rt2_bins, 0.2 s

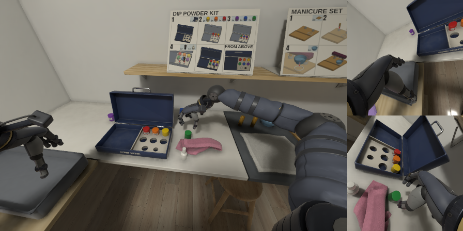R 562 -311 99, 1 -1 -100, 82 58 0, 52, tips 15 13 124, 24 80 125, 6 80 125, -10 39 65, -21 39 59. L 492 204 194, 0 0 -100, -100 0 0, 96, tips 15 12 123, 21 -106 124, 4 -106 125, -13 -107 122, -28 -104 102. Base. Head -24 34. Camera 131 -36 499, 76 -33 -56, -40 -91 0

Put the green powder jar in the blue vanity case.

0 127 125 123 129 129 129 115 128 128 128 128 128 128 128 128 128 128 129 128 128 128 128 128 128 128 128 128 128 0 128 128 128 128 128 128 128 128 128 128 128 128 128 128 128 128 128 128 128 128
